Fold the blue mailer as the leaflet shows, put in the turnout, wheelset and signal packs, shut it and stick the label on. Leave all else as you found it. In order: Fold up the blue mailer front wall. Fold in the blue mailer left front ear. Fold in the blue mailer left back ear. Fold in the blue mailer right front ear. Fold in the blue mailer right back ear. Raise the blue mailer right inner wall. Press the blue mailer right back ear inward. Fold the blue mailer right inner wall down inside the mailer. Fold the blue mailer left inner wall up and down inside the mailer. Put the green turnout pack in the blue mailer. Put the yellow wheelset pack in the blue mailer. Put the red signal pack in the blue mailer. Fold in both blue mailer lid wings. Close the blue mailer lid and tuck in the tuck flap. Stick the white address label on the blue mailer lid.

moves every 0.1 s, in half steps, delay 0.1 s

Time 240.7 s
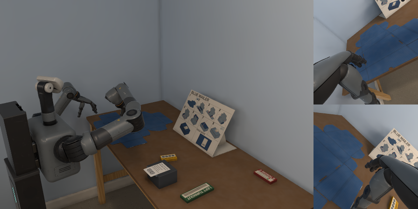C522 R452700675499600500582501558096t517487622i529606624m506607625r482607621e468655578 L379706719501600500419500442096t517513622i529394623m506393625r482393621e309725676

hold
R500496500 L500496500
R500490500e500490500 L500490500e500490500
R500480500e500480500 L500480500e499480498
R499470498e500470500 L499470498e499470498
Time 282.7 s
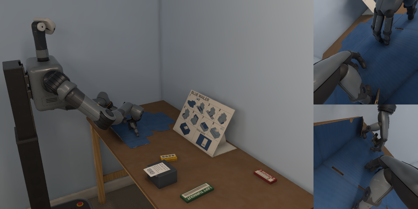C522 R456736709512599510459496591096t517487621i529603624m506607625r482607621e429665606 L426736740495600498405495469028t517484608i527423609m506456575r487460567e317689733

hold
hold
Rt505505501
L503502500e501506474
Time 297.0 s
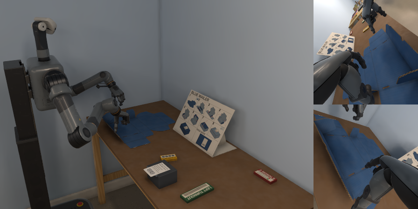C522 R440714682500600500556500583071t517487622i529605623m506544576r487540568e402674575 L429706756515599507432505573028t517484608i527423609m506456575r487460567e326683749

Lt500523513i502479513m500459546r499477547
Lt500523508i502480506m500445538r496442549
Lm500453518r495440532
Li501495499m500471503r496458508
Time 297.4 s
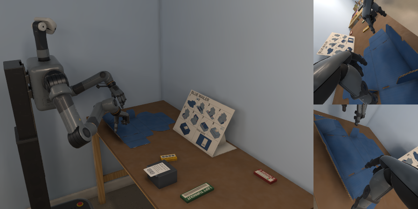C522 R440714682500600500556500583071t517487622i529605623m506544575r487540567e402674575 L429706756515599507432505573078t517506623i529399624m506423622r486441614e326683749

Lt500502499m500487499r498480498
Lr499490498
hold
Lt500501500
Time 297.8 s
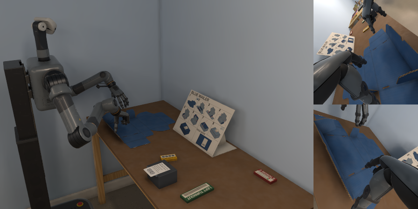C522 R440714682500600500556500583071t517487622i529605623m506544575r487540567e402674575 L429706756515599507432505573096t517512622i529397624m506394625r482395621e326683749

hold
hold
R496506498498508501500t500505502i499489502 L507514467501512504500
R489512496500516503500t499511501i498484500 L515528433502524509500
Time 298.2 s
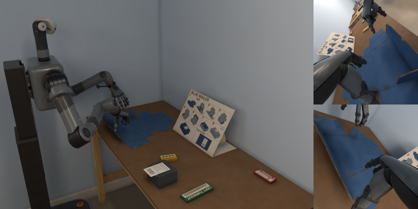C522 R440714682500600500556500583071t517487622i529605623m506544575r487540567e402674575 L429706756515599507432505573096t517513622i529397624m506393624r482393621e326683749

R486514495500518503500i499485498 L519536423502526509500
R488514494497518502500t499510500i499488491 L518544431502522506500
R489514496497518502500t500509496i499488485 L514560449
R488512497498520501500t501512490 L510578470500504500500
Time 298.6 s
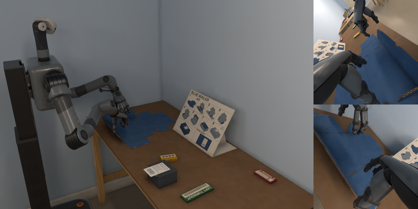C522 R437717681498600499566502575050t516499623i527586621m506544575r487540567e398677577 L432714741511599506445501584096t517513622i529397624m506393624r482393621e331683747

R486512498498520501500t501513485i500497493 L502586486
R488514497497518502500t500510493i500499500 L499582496e499510478
R492520496497514502500t500511501i499489497m500500498r500500498 L500558500500500500500
R496530498498512501500t500501497i500499500m500499500r500500499 L502534499
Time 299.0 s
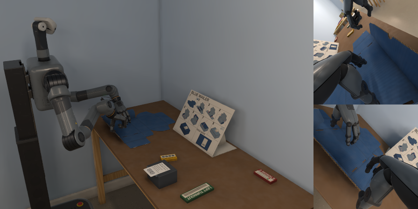C522 R435720680496600497576505565030t517514611i527578609m506544575r487540567e393680579 L433731737511599506447500585096t517513622i529397624m506393624r482393621e332685743

R500542500t501505496i500495498m500500499r500500499 L500528500
R502550503t500497495i501506501m500500501r500500501 L498530501
R505552504 L497528502i500497499
R511552504 Li500496499
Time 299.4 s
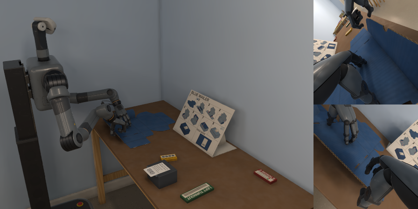C522 R434728680496600497579505561023t518519609i526573608m506544574r487540566e390681580 L434736737512599505447502585096t517513622i529396624m506393624r482393621e332685742

R510534503t500498499 Lm500500501
Lt501500500
Li500496498
R504502502 Lm500499502
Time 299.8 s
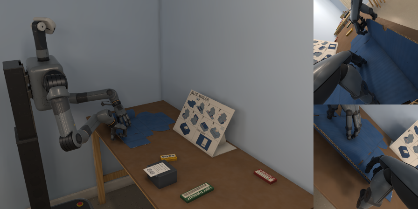C522 R435735680496600497579505561028t517516608i527577609m506544575r487540567e389682581 L434736737513599505447503585096t516513622i529396624m506393624r482393621e332685742

Li500495498
hold
L498528501
L498530501t502499500i501495498
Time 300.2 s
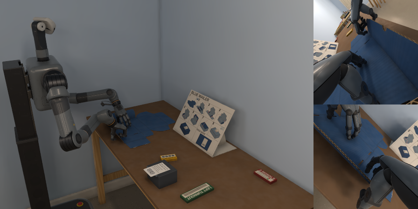C522 R435735680496600497579505561029t517516608i527577609m506544575r487540567e389682581 L434736737513599504447503585096t516513622i529395624m506393624r482393621e332685742

L498532501
hold
Lt502498501i500498499
Li500501500
Lt502497501i500502501
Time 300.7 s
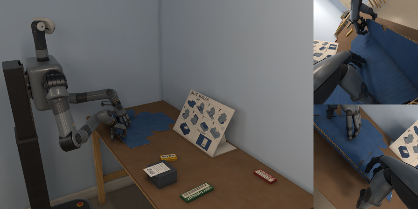C522 R435735680496600497579505561029t517516608i527577609m506544575r487540567e389682581 L434736737514599505447504585096t517514621i529392623m506394624r482393621e332685742

L498534501
R512498503 Lt502496501m500497501
R535486506 Lt502495501
R554478514500498500500 Lt502494501
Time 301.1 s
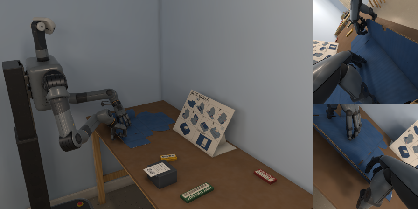C522 R435734680496600497579505561029t518515608i527577609m506544575r487540567e390682582 L434736737514599505447504585096t517514621i529393623m506394624r482393621e332685742

R559476528500492500500 Lt502494502
R549478541498484501500 Lt502493502i500502501
R536480550498480501500 Lt502492502m500498502
R521482557500480500500e548492536
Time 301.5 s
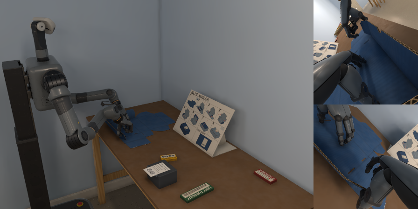C522 R445729685496600496575505566029t518515608i527577609m506544575r487540567e398681586 L434736737514599505447503585096t517514621i529393623m506393624r482393621e332685742

R507486562500482500500 Lm500497502
R497494562501488502500t500501500 Lt502494502i500502501
R495504562 Lt502495501
R498518557500506500500 Lt502496501
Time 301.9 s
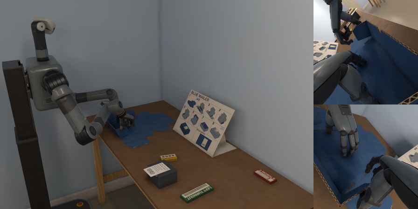C522 R446726698497600496566505575029t517515608i527577609m506544575r487540567e406681595 L434736737514599505447503585096t517512622i529394623m506392625r482393621e331685742

R505532549500518500500 Lm500498501
R503544540500524500500
R492546532500526500500
R484540522500522500500 Lm500498500
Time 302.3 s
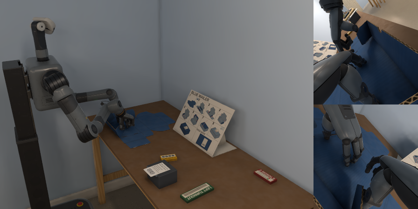C522 R445731708496600496573505568028t517516608i527577609m506544575r487540567e404684607 L434736737514599505447503585096t517513621i529395624m506393625r482393621e331685742

R491524512
hold
Li500499500
hold
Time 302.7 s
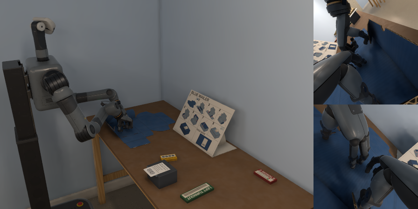C522 R442736711496600497579505561028t517516608i527577609m506544575r487540567e401686611 L434736737514599505447503585096t517513622i529395624m506393624r482393621e332685742

Rt500499500
hold
R508506501
R511510501
Rt501500500
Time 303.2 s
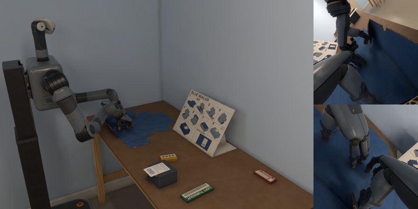C522 R442736711496600497579505561029t517515608i527577609m506544575r487540567e401686611 L434736737514599505447503585096t517512622i529394623m506392624r482393621e332685742

hold
hold
R521490489
R536478475
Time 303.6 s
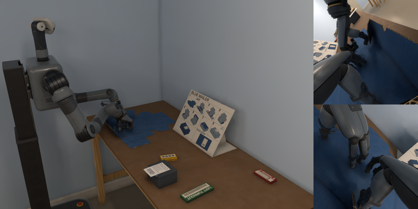C522 R443737711496600497579505561029t517516608i527577609m506544575r487540567e401686611 L434736737514599505447503585096t517512622i529394623m506392624r482393621e332685742

R530472464 Lt503496500
R516470458e507492460 Lm500499502
R503468455
R503468458500498500500 Lt503495502
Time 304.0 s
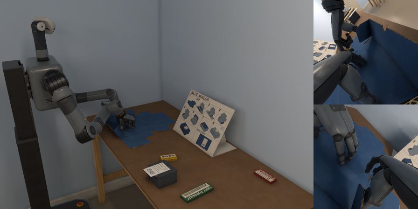C522 R447730704496600497579505561029t518516608i527577609m506544575r487540567e403684604 L434736737513599505447503585096t517513621i529394623m506392624r482393621e332685742

R534470466499486496500t499500500 Li500501500
R572474475498474491500
R586484484499468488500 Lm500499501
R581498494499466488500 Lt502495501
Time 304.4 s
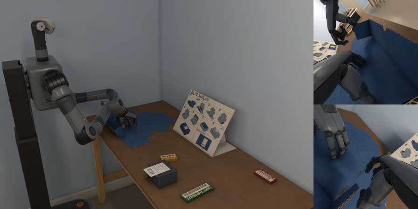C522 R454723696501600497573502568028t517516608i527577609m506544575r487540567e407681596 L434736737514599505448503585096t517514621i529394623m506393625r482393621e332685742

R572508502501466489500
R568516506501466489500 Lm500498501
R564520509501466489500
R563522510503464490500 Li500502500
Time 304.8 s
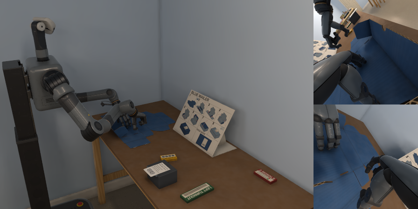C522 R469723695511599499553495584028t517516608i527577609m506544575r487540567e416674593 L434736737514599505447503585096t517513621i529394623m506393624r482393621e332685742

R560536512504464489500 Li500503501
R553552520506466491500 Li500504501
R550560522506466491500 Li499505502
R547558522506468491500 Li499507502
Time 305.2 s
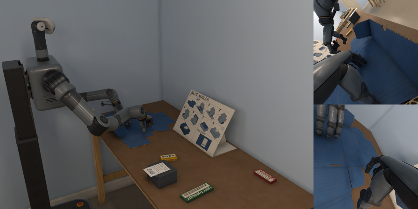C522 R480730698519598505529489595028t517516608i527577609m506544575r487540567e424668596 L434736737514599505447503585096t517513621i529395623m506393624r482393621e332685742

R533550513502480493500 Li499508502
R515536506 Li499508502
R504522502 Li499509502
Li499510502m500498501
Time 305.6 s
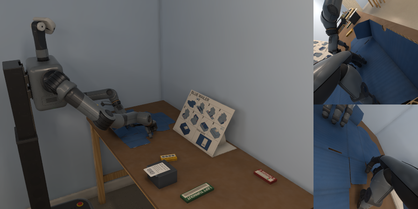C522 R487739701523597511513486598028t517516608i527577609m506544575r487540567e429664603 L434736737514599505448503585096t517513621i529396624m506393625r482393621e332685742

Rt501500500 Li499511503
Li499512503
Li499513503m500497501
Rt501499501 Li499512503
R502510503
R500510507 Lm500496500
R499508511 Li499511502
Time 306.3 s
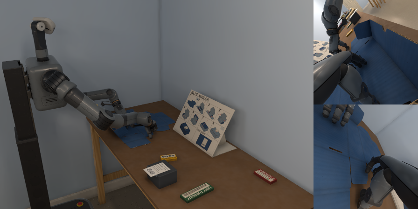C522 R487739701523597511513486598028t517516608i527577609m506544575r487541567e429665603 L434736737514599504447504585096t517513621i529398625m506394625r482393621e332685742

R498508514 Lm500495500
R498510514
R498510514
R498510514t502500500 Lm500494499
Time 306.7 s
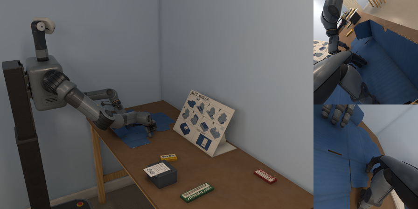C522 R486739703523597511513486598029t517515608i527577609m506544575r487541567e428665605 L434736737514599504447504585096t517513621i529398625m506394625r482393621e332685742

R501510514
R501510514
R504506502 Lm500502500
R503508500 Lm500504500
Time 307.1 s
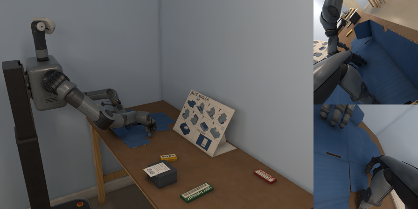C522 R485739705523597510513486598029t517515608i527577609m506544575r487541567e428666606 L434736737513599504447504585096t517513621i529398625m506389624r482393621e332685742

hold
R502508503
hold
Rt500500501
hold
R501510504
R501508504
R499498506t500501500
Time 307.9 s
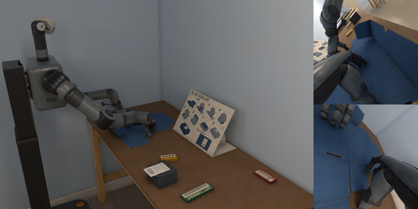C522 R485739705523597511513486598029t518515608i527577609m506544575r487540567e428666606 L434736737513599504447504585096t517513621i529398625m506393624r482393621e332685742

R500484507
R500468513
R496458521t501501499
R490452533
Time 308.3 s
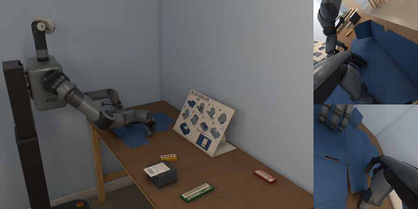C522 R485735705523597510513486598029t517515609i527577609m506544575r487541567e429665604 L434736737513599504447504585096t517513621i529398625m506393624r482393621e332685742

R482452546
R477460558t502503498
R471476567t503503498
R469504569
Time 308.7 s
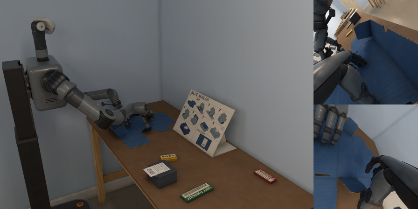C522 R481724712523597510513486598030t516514608i527577609m506544575r487540567e430664606 L434736736513599504447504585096t517513621i529399625m506393624r482393621e332685742

R468532567 L498538504
R475552557t502499500 Lt502495501
R484560545t502496502
R487548543t501497501
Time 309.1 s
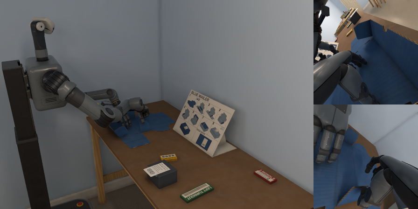C522 R473726725522597510513487598025t518519606i527577609m506544575r487541567e427667616 L434736736513599504447503585096t517513621i529398625m506393624r482393621e332685742

R487544535t500497501
R493532520 L497536502
hold
Lt502495501
